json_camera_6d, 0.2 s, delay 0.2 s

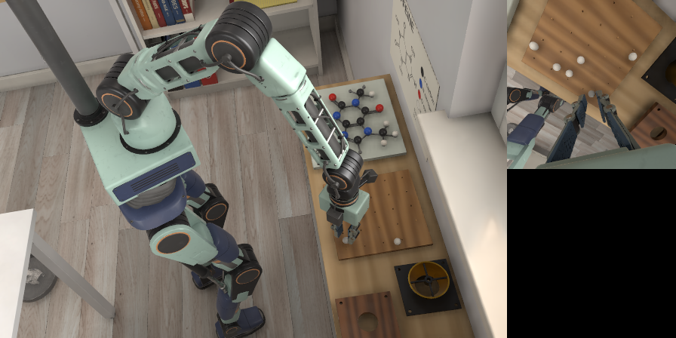R 223 155 1326, 16 55 82, 81 40 -43, 24. Base. Camera 1260, -16 -56 -81
{"arm": {"position": [0.223, 0.155, 1.326], "rotation": [0.566, -0.729, 0.385, 0.809, 0.404, -0.426], "gripper": 0.024}, "base": [0.000, 0.000, 0.000]}

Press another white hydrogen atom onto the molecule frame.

{"arm": {"position": [0.225, 0.161, 1.336], "rotation": [0.567, -0.728, 0.385, 0.809, 0.404, -0.427], "gripper": 0.024}, "base": [0.000, 0.000, 0.000]}
